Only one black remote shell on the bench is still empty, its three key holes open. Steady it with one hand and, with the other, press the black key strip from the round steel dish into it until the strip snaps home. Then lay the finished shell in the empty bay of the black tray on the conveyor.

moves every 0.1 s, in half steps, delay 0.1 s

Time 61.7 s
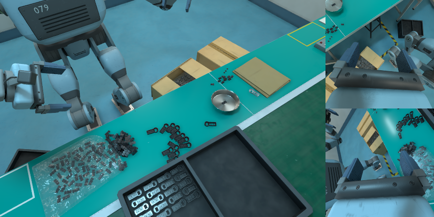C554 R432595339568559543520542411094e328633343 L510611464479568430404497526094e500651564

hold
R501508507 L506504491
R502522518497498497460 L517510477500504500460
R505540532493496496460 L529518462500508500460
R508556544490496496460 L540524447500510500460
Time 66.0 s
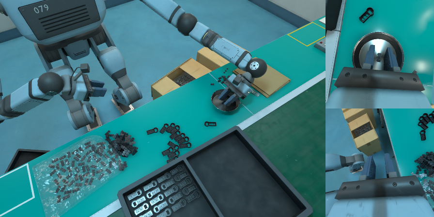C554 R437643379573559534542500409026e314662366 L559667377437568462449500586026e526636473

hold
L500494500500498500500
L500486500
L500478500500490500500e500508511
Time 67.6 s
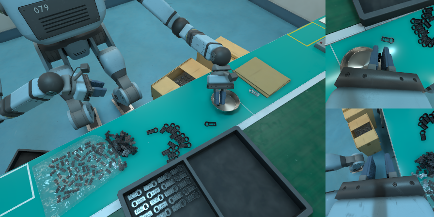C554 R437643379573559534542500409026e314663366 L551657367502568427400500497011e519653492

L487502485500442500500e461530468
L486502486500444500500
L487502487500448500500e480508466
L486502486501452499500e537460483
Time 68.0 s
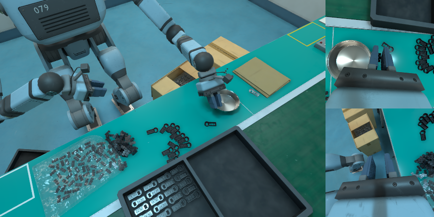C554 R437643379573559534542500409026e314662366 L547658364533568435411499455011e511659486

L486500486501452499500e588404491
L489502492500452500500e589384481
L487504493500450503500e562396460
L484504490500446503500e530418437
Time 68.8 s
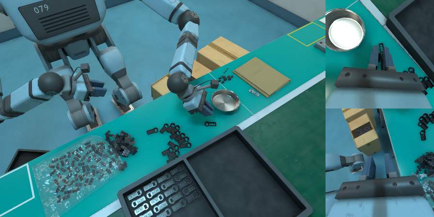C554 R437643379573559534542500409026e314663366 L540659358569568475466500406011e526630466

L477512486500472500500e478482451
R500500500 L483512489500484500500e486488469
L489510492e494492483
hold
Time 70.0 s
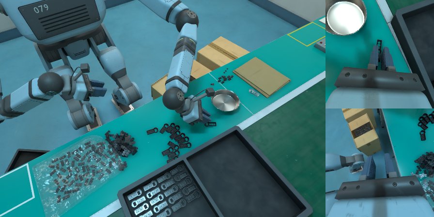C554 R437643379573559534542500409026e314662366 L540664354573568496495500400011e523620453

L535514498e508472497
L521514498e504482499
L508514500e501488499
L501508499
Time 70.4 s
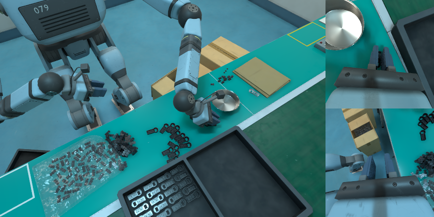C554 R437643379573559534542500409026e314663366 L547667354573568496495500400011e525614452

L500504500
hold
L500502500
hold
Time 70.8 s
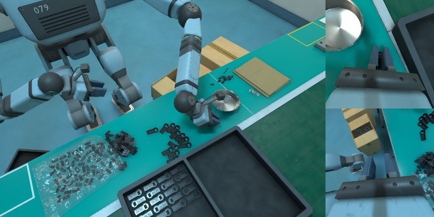C554 R437643379573559534542500409026e314662366 L548668354573568496495500400011e525613452

hold
L500500500500500500521
hold
hold
hold
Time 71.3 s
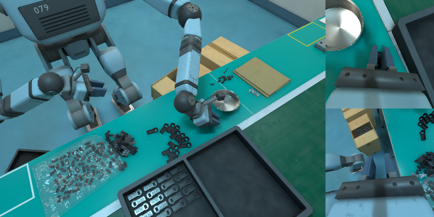C554 R437643379573559534542500409026e314662366 L548669354573568496495500400014e525613452

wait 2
L497500500
L483504500
L470506502500500497500
L473506502
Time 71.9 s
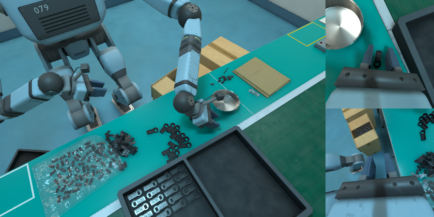C554 R437643379573559534542500409026e314662366 L546669354573568496495500400032e525614452

L482504502e500492497
Le501488496
hold
hold
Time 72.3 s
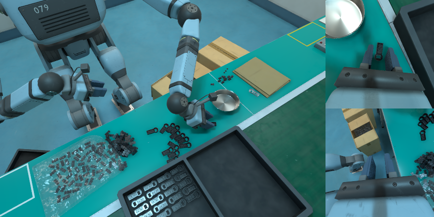C554 R437643379573559534542500409026e314662366 L542670354574567496495500400032e525613451

L500502500500500500485
L500500500
hold
hold
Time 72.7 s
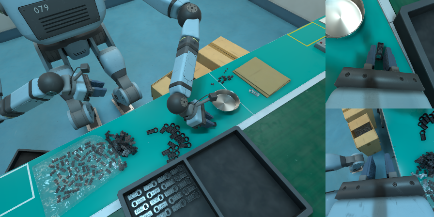C554 R437643379573559534542500409026e314662366 L542670354574567496495500400022e525613451

hold
L500490500
L500478500500504500500
L496468501500516500500
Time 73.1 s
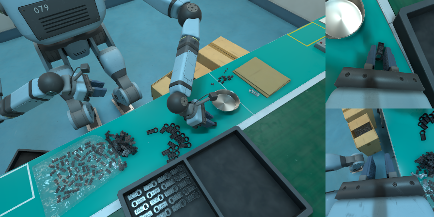C554 R437643379573559534542500409026e314662366 L542668354574567496494500400021e525612451

L487462504500530500500
L476464507500546500500
L465474513500558500500
L461486515500562500500
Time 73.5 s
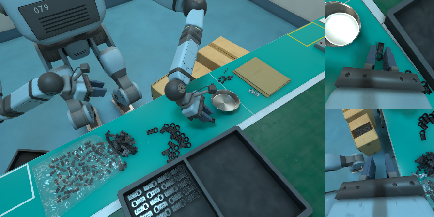C554 R437643379573559534542500409026e314662366 L538661355570567476467500406021e531608458

L461494515500562500500
L462500513499562501500e529482562
L462500513499564501500e526480559
L462500513501564501500e523478556
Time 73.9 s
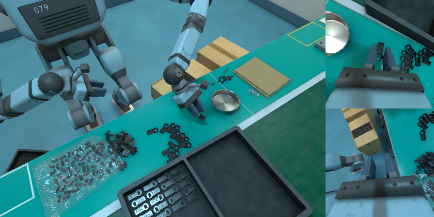C554 R437643379573559534542500409026e314662366 L530659358555567449432500427021e538604473

L463502515501562501500e519478549
L465500513500562500500
L463500515500564500500
L463502515499564501500e512456525
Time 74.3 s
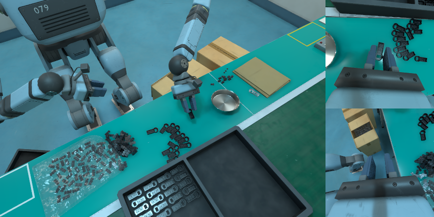C554 R437643379573559534542500409026e314662366 L521659362521567429404501473021e543599484

R501500499 L463502515500562503500e509442511
R506502497 L470500513501550501500e503444494
R513506496 L480498509500536500500e500442486
R517508494e508500500 L483500509500530500500e496440479
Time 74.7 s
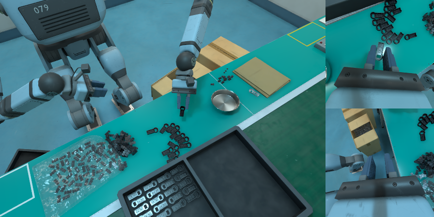C554 R438643378573559534542500409026e315662366 L514659365489567426401500514021e544589487

R517508494e513502501 L486500509501528499500e496454482
R524508493500500497500e509504503 L483500509501530499500e500496500
R532512490e524506504 L479502510500532500500e506546523
R537514488501500499500e528506505 L480502512500534503500e505572532
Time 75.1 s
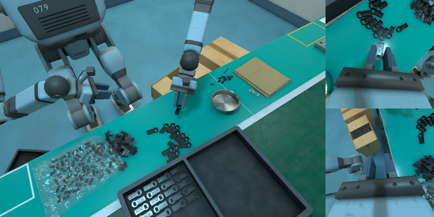C554 R442645377574558535542500409026e318662366 L510659367474567431407501536021e544581484

R541516487503500497500e530504504 L479500513500536500500e502568527
R558522481503502494500e541504507 L469498517500546500500e497558517
R576530477503502491500e557504511 L458500523500558500500e494552503
R585536474503500491500e565502513 L456508527499562501500e491542492
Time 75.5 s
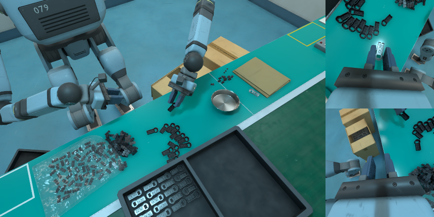C554 R454649373576555535542500409026e326664368 L504659370453567443423500563021e544595490

R586536472503500491500e567500515 L454516527499560501500
R585538476503500491500e568500516 L461526523500548500500
R583540484503500491500e568498519 L475536517500534500500
R571538494e557498519 L487536510500518500500
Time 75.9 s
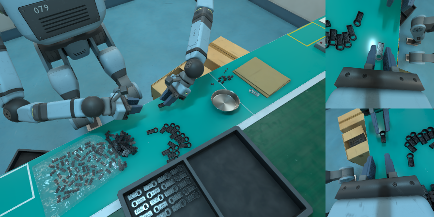C554 R473658368579549537543500410026e341664371 L495664376434567466454500589021e543603486

R552532501500502497500 L497530503
R534522505 L497520500
R520514505 L499512499
R509508503
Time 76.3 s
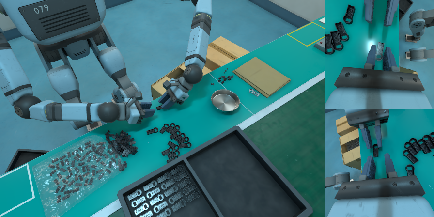C554 R483664368580547537542500409026e351663374 L494670376432567469458500591021e541607484

hold
hold
hold
R516502507500502500500
R533504512500506500500
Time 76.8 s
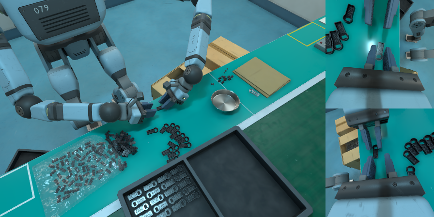C554 R484665368580547537542500409026e352663375 L494670376432567469458500591021e541607484

R543504517500510500500
R541506515500510500500
R531508514500506500500
R520512508
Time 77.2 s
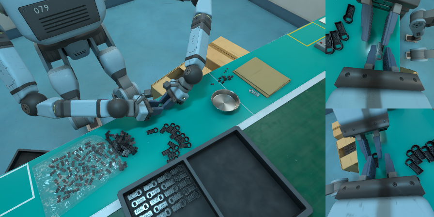C554 R492666371582547532537500407026e358662377 L494670376432567469458500591021e541607484

R510512504
R503512500
R500510500
R500508500
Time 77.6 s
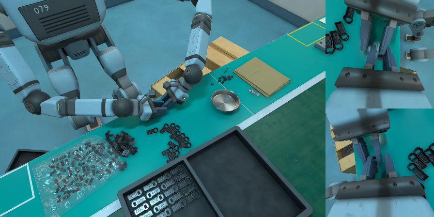C554 R495668373582547531536500407026e360662379 L494670376432567469458500591021e541607484

R500510500
R500512500
R500516500
R499518499
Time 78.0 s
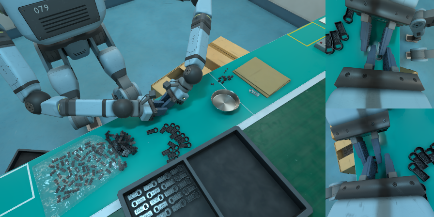C554 R495669373583547531536500407026e360662379 L494670376433567469458500591021e541607484

hold
hold
R500518500
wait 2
R499512499
R497504500
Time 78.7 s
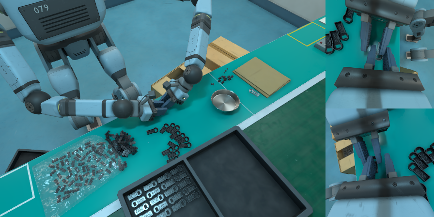C554 R495669373583546532536500407026e360663379 L494670376433567469458500591021e541607484

R494488497
R489470494
R473464490500500500500e479502490
R456472485
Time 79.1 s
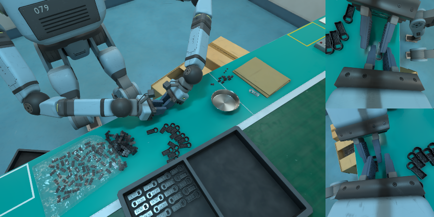C554 R494666372582547531536500407026e359662378 L494670376432567469458500591021e541607484

R443474481
R435468481 L500500500
R428460488 L500490500
R425454494 L500478500
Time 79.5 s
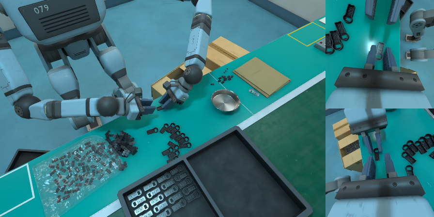C554 R484660369583547531535500406026e349664374 L494670376432567469458500591021e541607484

R422452499 L503458497500494500500
R424452504e440504489 L508444489501486499500
R429454506e448504493 L524436467503474497500
R438458506 L540442444504462499500
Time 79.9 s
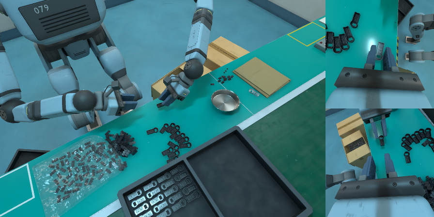C554 R465649368583547531535500406026e335664370 L495661375434567466453499588021e543603486

R452470503 L553466432504454499500
R466478503 L559488426504448499500
R483488503 L560498424504444499500e493466459
L559500426506444497500e490456453
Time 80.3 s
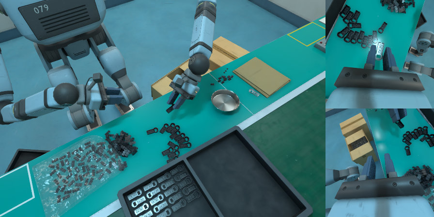C554 R453641369583547531535500406026e327664368 L505653361450569449427497568021e542596481

L557502427506444497500e484450442
L557504430506442497500e478442434
Re500500500 L557502433506442497500e471438427
L559502431507442496500e460436418
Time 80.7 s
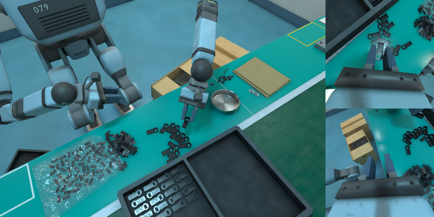C554 R453641369582547531536500407026e326663368 L517653347472572437407496536021e539586469

L560502430507444496500
L561500429504444496500e448474416
L563500427504446496500e447504420
L564504426506448497500
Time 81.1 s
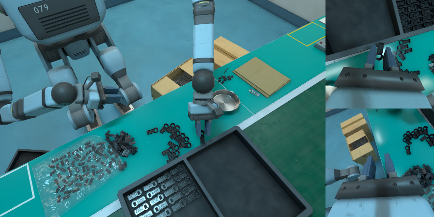C554 R453641369582547531536500407026e326664368 L531653330505576435401497489021e529576451

L564516426506454497500
L557528430503462497500
L536548457501478499500
L513560484501492499500
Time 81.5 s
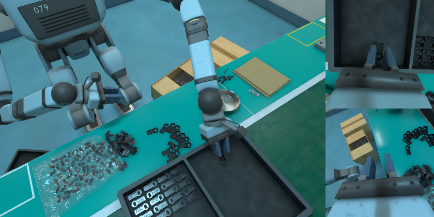C554 R453641369582547531536500407026e326664368 L545656314527578443410499456021e514586433

L503552497
L500536500
L501522501
R500500500 L499514501
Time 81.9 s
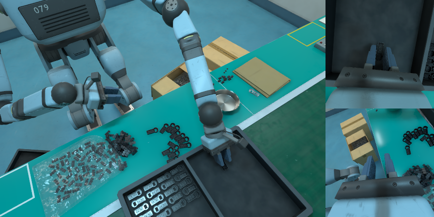C554 R453641369582547531536500407026e326664368 L547666312530578444412500453021e508596428

hold
L500502500
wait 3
L500502500500500500517
hold
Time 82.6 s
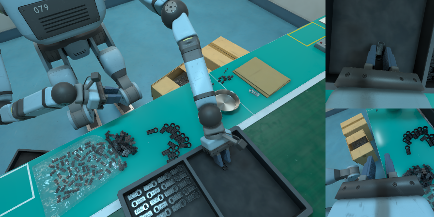C554 R453641369582547531536500407026e326664368 L547668312529578444412500453021e508597428

hold
hold
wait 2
L500498500
L500490500
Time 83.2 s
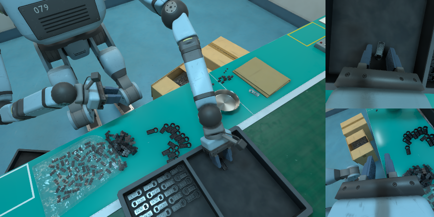C554 R453641369582547531536500407026e326664368 L547668312529578444412500453038e508597428

L500478500
L499460501
L497442506
L493422516
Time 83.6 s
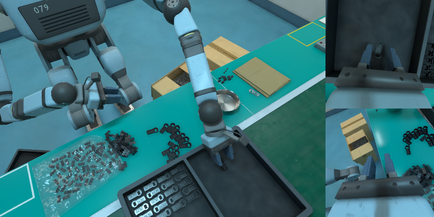C554 R453641369582547532536500407026e326664368 L546661312530578444412500453038e510593429

L485414530500500500532
L472424554e556416560
L463442573e557424570
L461458574e553448574
